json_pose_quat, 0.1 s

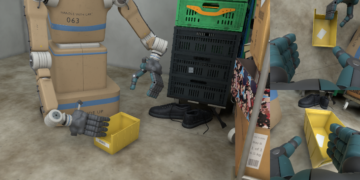R 465 15 110, -8 93 -35, 96 17 22, 81, tips 0 -55 181, 43 52 184, 14 52 184, -14 52 184, -43 52 184. L 502 256 307, 18 -42 -89, -86 -50 6, 106, tips 0 68 180, 43 -64 183, 14 -64 183, -14 -64 183, -43 -64 183. Camera 1664 -363 828, -83 41 -37, 42 91 5
{"right": {"position": [0.465, 0.015, 0.110], "rotation": [0.372, -0.482, -0.667, -0.431], "gripper": 0.081, "thumb": [0.000, -0.055, 0.181], "index": [0.043, 0.052, 0.184], "middle": [0.014, 0.052, 0.184], "ring": [-0.014, 0.052, 0.184], "little": [-0.043, 0.052, 0.184]}, "left": {"position": [0.502, 0.256, 0.307], "rotation": [0.141, 0.847, -0.478, 0.187], "gripper": 0.106, "thumb": [0.000, 0.068, 0.180], "index": [0.043, -0.064, 0.183], "middle": [0.014, -0.064, 0.183], "ring": [-0.014, -0.064, 0.183], "little": [-0.043, -0.064, 0.183]}}

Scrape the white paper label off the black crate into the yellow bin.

{"right": {"position": [0.463, 0.010, 0.122], "rotation": [0.370, -0.477, -0.667, -0.437]}, "left": {"gripper": 0.107, "index": [0.043, -0.065, 0.183], "middle": [0.014, -0.065, 0.183], "ring": [-0.014, -0.065, 0.183], "little": [-0.043, -0.065, 0.183]}}
